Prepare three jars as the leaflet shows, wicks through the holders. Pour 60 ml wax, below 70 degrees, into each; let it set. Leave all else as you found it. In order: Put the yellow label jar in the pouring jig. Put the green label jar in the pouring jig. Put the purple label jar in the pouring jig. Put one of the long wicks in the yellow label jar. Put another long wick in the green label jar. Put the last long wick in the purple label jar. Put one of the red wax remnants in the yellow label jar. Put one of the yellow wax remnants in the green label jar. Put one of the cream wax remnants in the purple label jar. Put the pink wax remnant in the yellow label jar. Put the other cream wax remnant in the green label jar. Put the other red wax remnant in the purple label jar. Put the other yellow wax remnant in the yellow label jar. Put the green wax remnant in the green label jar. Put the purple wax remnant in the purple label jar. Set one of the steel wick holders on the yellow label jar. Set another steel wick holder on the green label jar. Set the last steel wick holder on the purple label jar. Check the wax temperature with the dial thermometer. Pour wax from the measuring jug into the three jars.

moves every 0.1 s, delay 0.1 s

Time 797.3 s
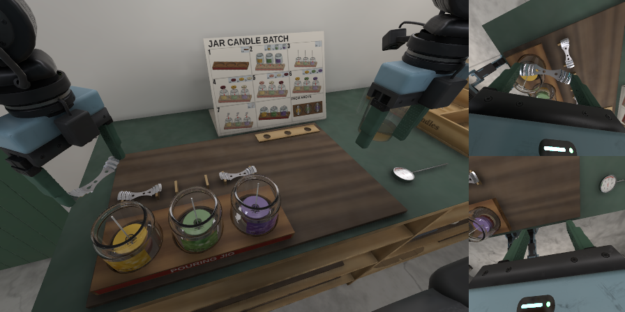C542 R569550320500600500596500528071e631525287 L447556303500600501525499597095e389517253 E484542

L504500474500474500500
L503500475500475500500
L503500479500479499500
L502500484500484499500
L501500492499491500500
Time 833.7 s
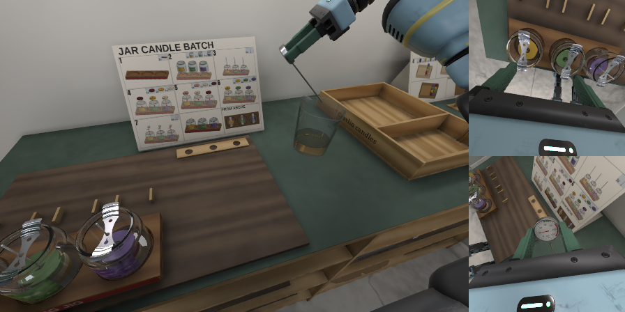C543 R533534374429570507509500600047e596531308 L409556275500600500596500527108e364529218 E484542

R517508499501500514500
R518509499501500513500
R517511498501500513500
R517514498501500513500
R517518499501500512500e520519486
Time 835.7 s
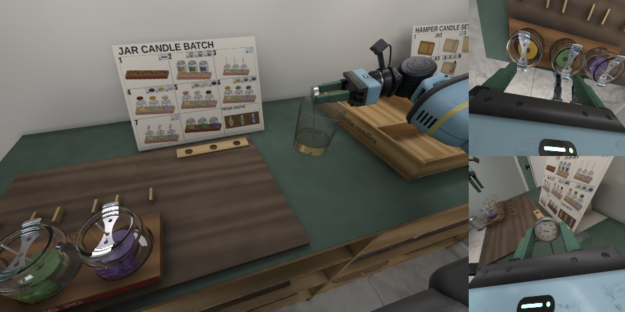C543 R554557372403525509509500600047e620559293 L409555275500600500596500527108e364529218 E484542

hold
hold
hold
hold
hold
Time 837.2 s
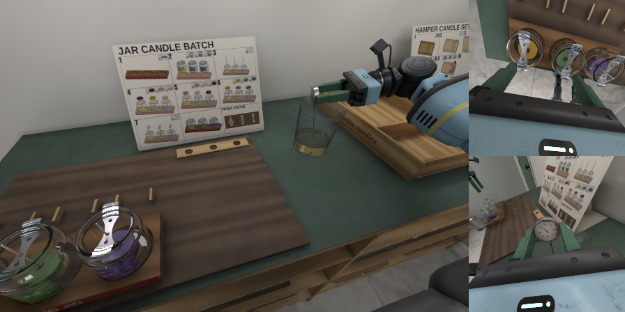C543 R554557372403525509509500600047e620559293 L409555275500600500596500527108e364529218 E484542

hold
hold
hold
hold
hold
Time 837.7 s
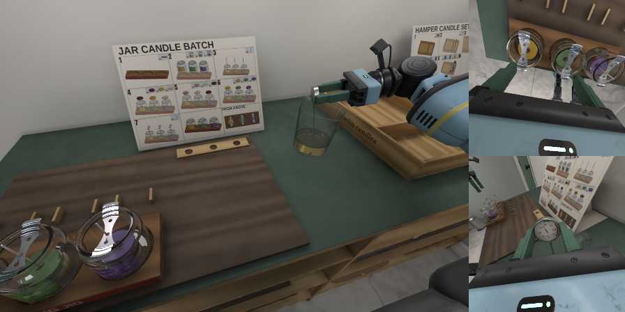C543 R554557372403525509509500600047e620559293 L409555275500600500596500527108e364529218 E484542

hold
hold
hold
hold
hold
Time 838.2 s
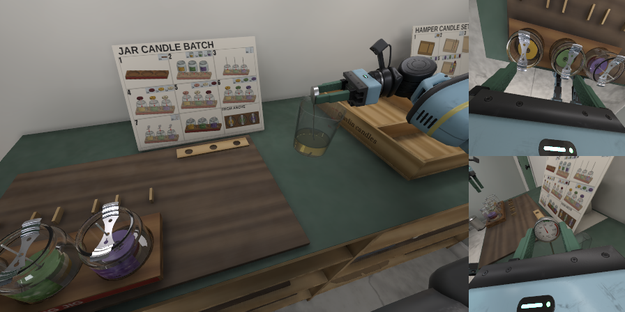C543 R554557372403525509509500600047e620559293 L409555275500600500596500527108e364529218 E484542

hold
hold
hold
hold
hold
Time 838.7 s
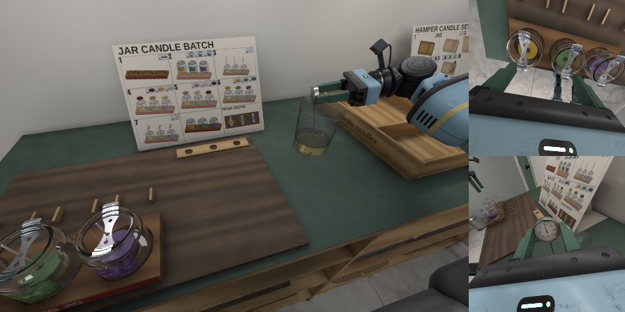C543 R554557372403525509509500600047e620559293 L409555275500600500596500527108e364529218 E484542

hold
hold
hold
hold
hold
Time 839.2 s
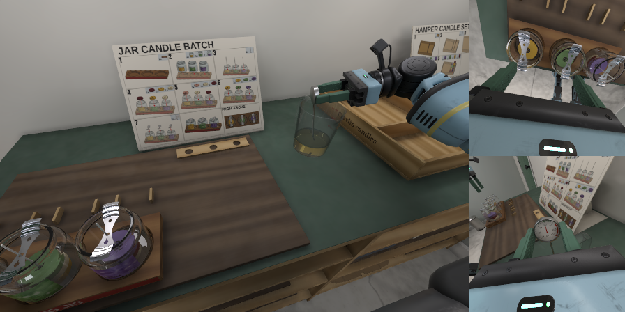C543 R554557372403525509509500600047e620559293 L409555275500600500596500527108e364529218 E484542

hold
hold
hold
hold
hold
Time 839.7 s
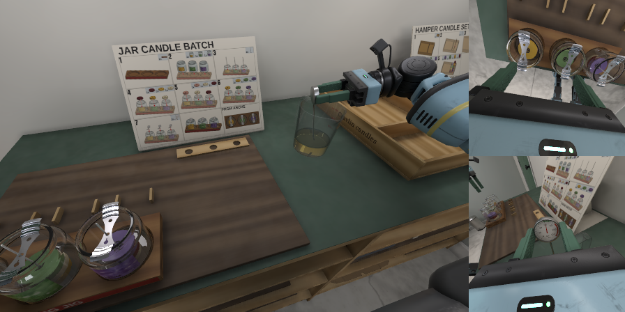C543 R554557372403525509509500600047e620559293 L409555275500600500596500527108e364529218 E484542

hold
hold
hold
hold
hold
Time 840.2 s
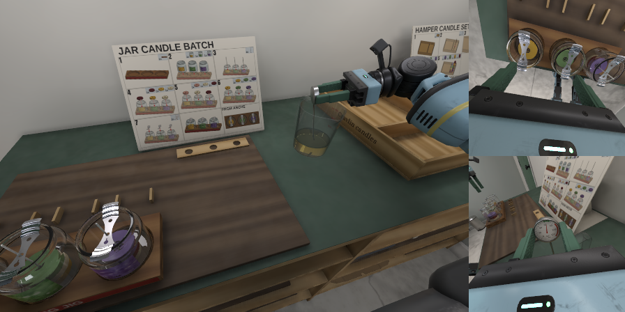C543 R554557372403525509509500600047e620559293 L409555275500600500596500527108e364529218 E484542

hold
hold
hold
hold
hold
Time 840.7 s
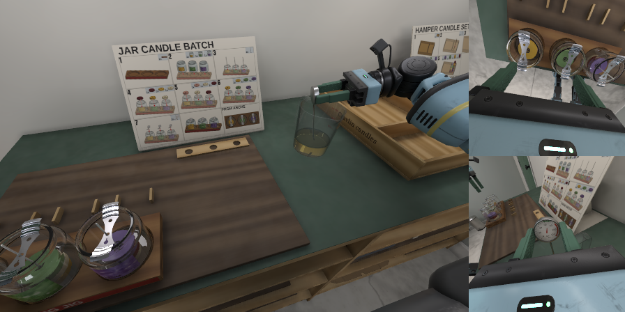C543 R554557372403525509509500600047e620559293 L409555275500600500596500527108e364529218 E484542

hold
hold
hold
hold
hold
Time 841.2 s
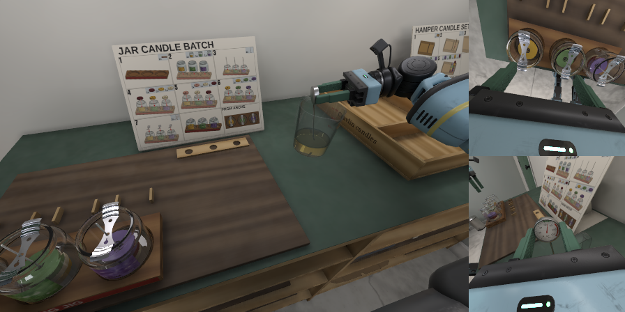C543 R554557372403525509509500600047e620559293 L409555275500600500596500527108e364529218 E484542

hold
hold
hold
hold
hold
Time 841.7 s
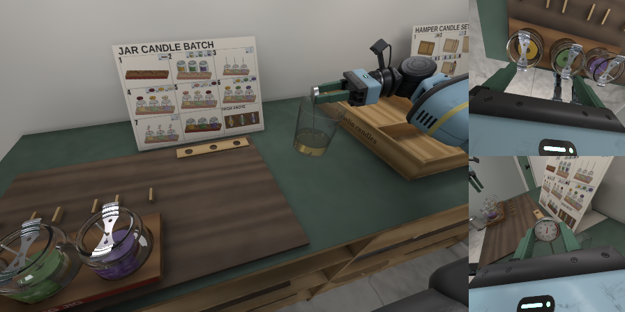C543 R554557372403525509509500600047e620559293 L409555275500600500596500527108e364529218 E484542

hold
hold
hold
hold
hold
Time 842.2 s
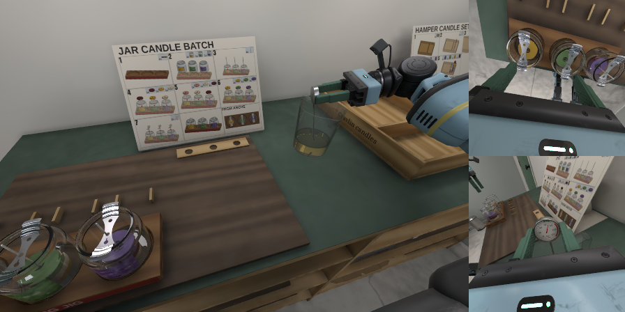C543 R554557372403525509509500600047e620559293 L409555275500600500596500527108e364529218 E484542

hold
hold
hold
hold
hold
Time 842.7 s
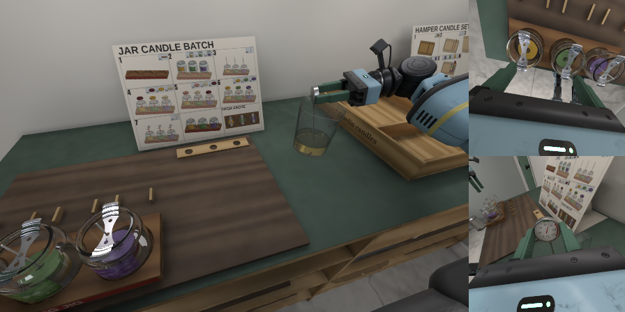C543 R554557372403525509509500600047e620559293 L409555275500600500596500527108e364529218 E484542

hold
hold
hold
hold
hold
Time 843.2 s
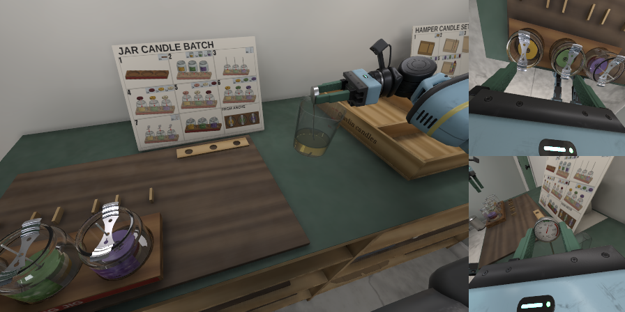C543 R554557372403525509509500600047e620559293 L409555275500600500596500527108e364529218 E484542

hold
hold
hold
hold
hold
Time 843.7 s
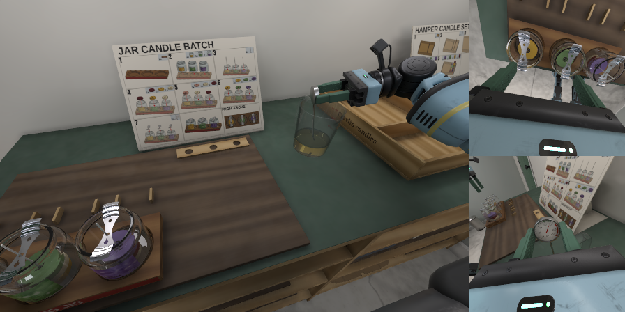C543 R554557372403525509509500600047e620559293 L409555275500600500596500527108e364529218 E484542

hold
hold
hold
hold
hold
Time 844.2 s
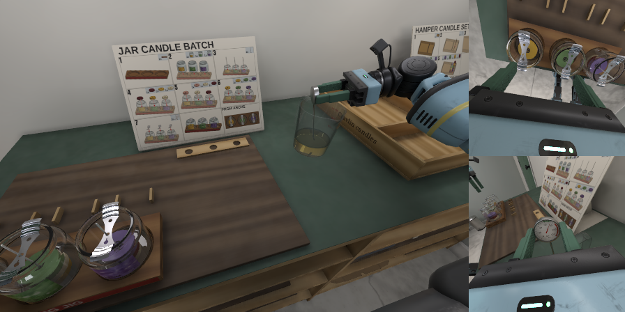C543 R554557372403525509509500600047e620559293 L409555275500600500596500527108e364529218 E484542

hold
hold
hold
hold
hold
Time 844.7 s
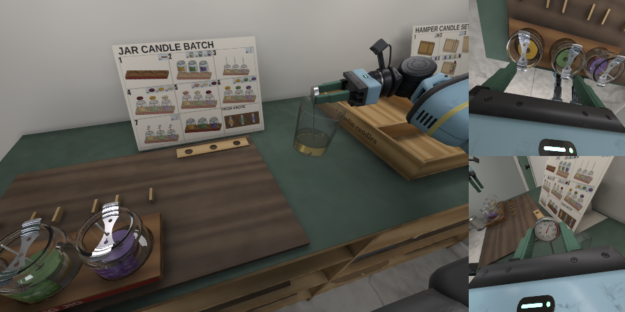C543 R554557372403525509509500600047e620559293 L409555275500600500596500527108e364529218 E484542

hold
hold
hold
hold
hold
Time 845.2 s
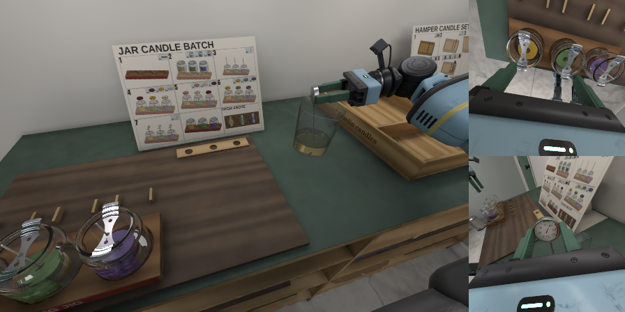C543 R554557372403525509509500600047e620559293 L409555275500600500596500527108e364529218 E484542

hold
hold
hold
hold
hold
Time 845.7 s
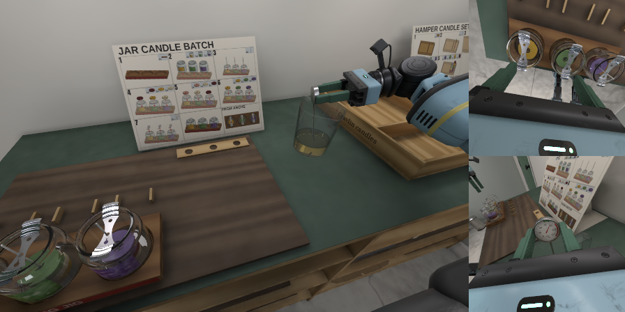C543 R554557372403525509509500600047e620559293 L409555275500600500596500527108e364529218 E484542

hold
hold
hold
hold
hold
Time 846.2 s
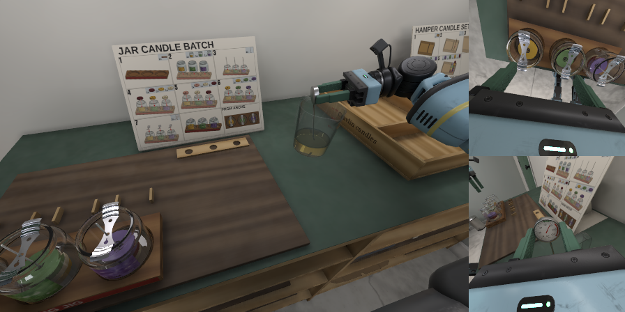C543 R554557372403525509509500600047e620559293 L409555275500600500596500527108e364529218 E484542

hold
hold
hold
hold
hold
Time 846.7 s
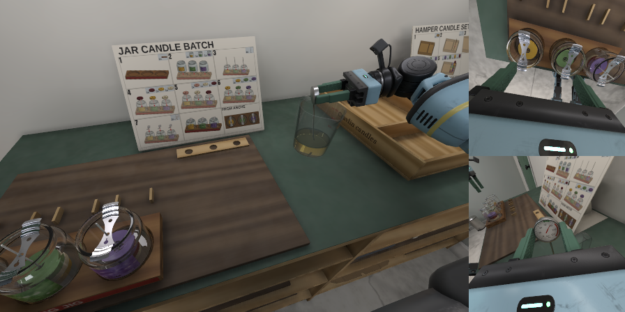C543 R554557372403525509509500600047e620559293 L409555275500600500596500527108e364529218 E484542

hold
hold
hold
hold
hold
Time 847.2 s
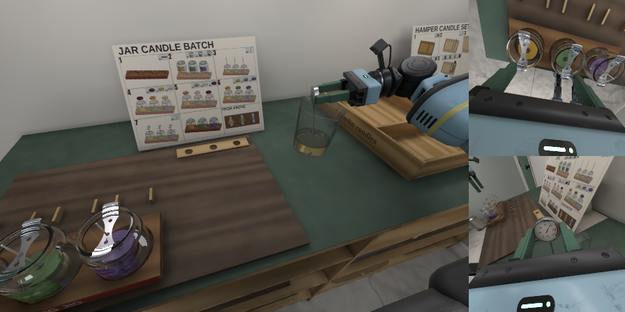C543 R554557372403525509509500600047e620559293 L409555275500600500596500527108e364529218 E484542

hold
hold
hold
hold
hold
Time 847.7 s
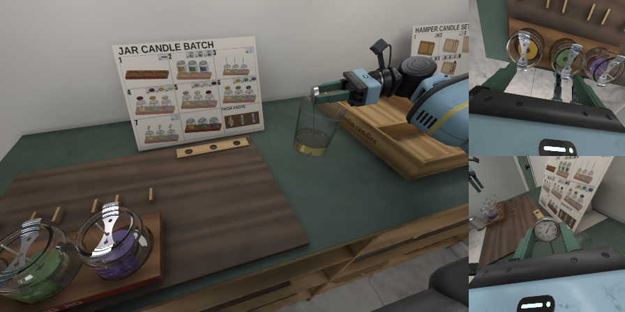C543 R554557372403525509509500600047e620559293 L409555275500600500596500527108e364529218 E484542

hold
hold
hold
hold
hold
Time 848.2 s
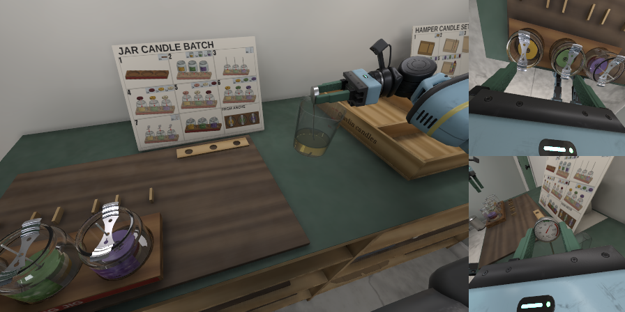C543 R554557372403525509509500600047e620559293 L409555275500600500596500527108e364529218 E484542

hold
hold
hold
hold
hold
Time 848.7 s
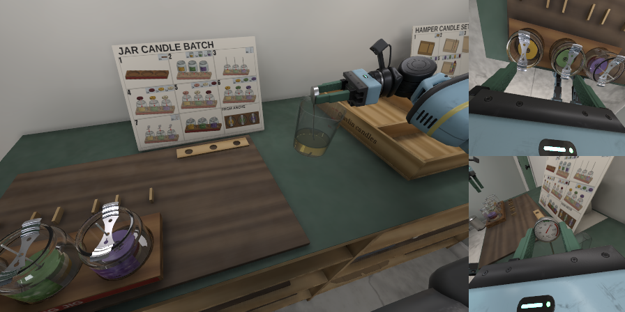C543 R554557372403525509509500600047e620559293 L409555275500600500596500527108e364529218 E484542

hold
hold
hold
hold
hold
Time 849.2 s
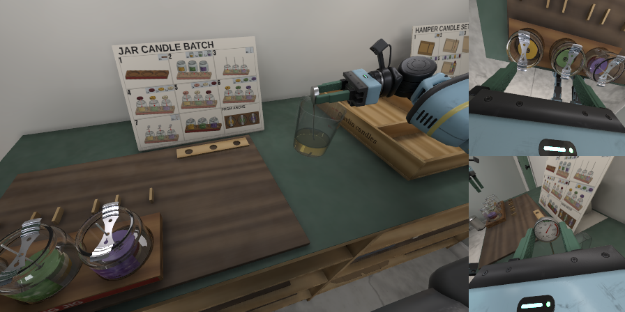C543 R554557372403525509509500600047e620559293 L409555275500600500596500527108e364529218 E484542

hold
hold
hold
hold
hold
